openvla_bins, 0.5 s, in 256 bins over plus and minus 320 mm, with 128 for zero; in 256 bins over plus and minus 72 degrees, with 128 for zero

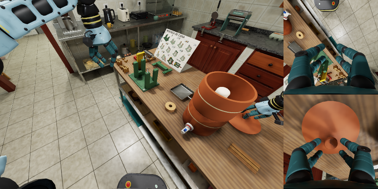R 644 119 610, 1 50 86, -100 -4 3, 46, tips 19 -31 131, 19 31 131, -19 31 131, -19 -31 131. L -147 -140 441, 10 67 73, -99 2 11, 27, tips 19 21 131, 19 -21 131, -19 -21 131, -19 22 131. Base. Camera 610, 0 -67 -74

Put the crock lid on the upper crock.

128 131 131 128 128 128 105 128 128 128 128 128 128 128 128 128 128 128 128 128 128 128 128 128 128 61 128 128 128 128 128 128 128 128 128 128 128 128 128 128 128
